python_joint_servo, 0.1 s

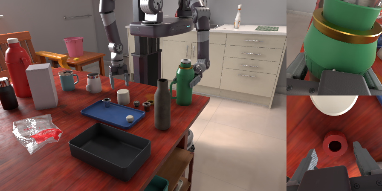R joints 102 44 53 94 -3 -10 -77, 11 -431 804, 1 1 -100, -37 -93 -1, 77. L joints -43 86 23 58 -49 -68 11, 359 -299 862, 3 -98 -22, -100 -3 0, 86. Torso joints 815. Base. Camera 894 -1173 1252, -62 66 -41, 74 67 -3
right.servo_j([1.783, 0.761, 0.922, 1.644, -0.058, -0.176, -1.344])
right.gripper.move(0.077)
left.servo_j([-0.744, 1.497, 0.400, 1.004, -0.847, -1.190, 0.185])
left.gripper.move(0.086)
torso.move(0.815)
base.move(0.000, 0.000, 0.000)

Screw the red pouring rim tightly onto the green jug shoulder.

right.servo_j([1.780, 0.764, 0.924, 1.639, -0.046, -0.177, -1.353])
left.servo_j([-0.744, 1.497, 0.399, 1.004, -0.848, -1.189, 0.188])
left.gripper.move(0.073)
